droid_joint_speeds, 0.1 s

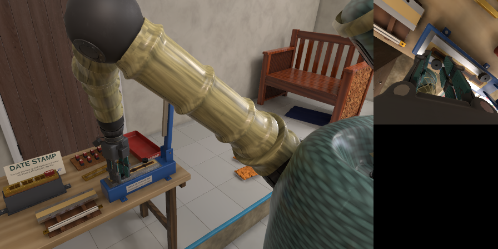R joints 134 -8 -49 122 58 -45 139, 521 -531 96, -1 -1 -100, -69 -73 2, 32. Torso joints 582. Base. Camera 415 259 695, -16 -87 -46, -98 18 0

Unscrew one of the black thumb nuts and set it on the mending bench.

[0.01, 0.01, 0.01, 0.01, 0.00, 0.01, -0.02, 0.87, 0.000, 0.000, 0.000, 0.00]
